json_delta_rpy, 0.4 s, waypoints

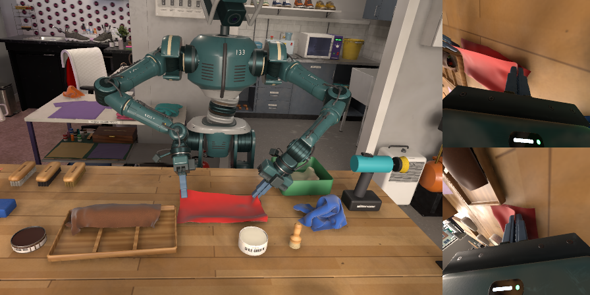R 512 -125 33, 58 14 -80, -81 0 -59, 2. L 495 118 30, -4 -55 -84, 0 84 -55, 2. Base. Camera 1352 -60 604, -90 5 -43, 3 100 6

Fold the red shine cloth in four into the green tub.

{"right": {"position": {"x": -1.4, "y": -0.9, "z": -1.5}, "rotation": {"roll": -0.1, "pitch": 0.0, "yaw": -0.1}}, "left": {"position": {"x": -0.3, "y": 0.6, "z": -0.4}, "rotation": {"roll": 0.2, "pitch": 0.0, "yaw": -0.2}, "grip": 0.00}, "base": {"forward": 0.0, "left": -0.2, "turn_left": 0.0}}
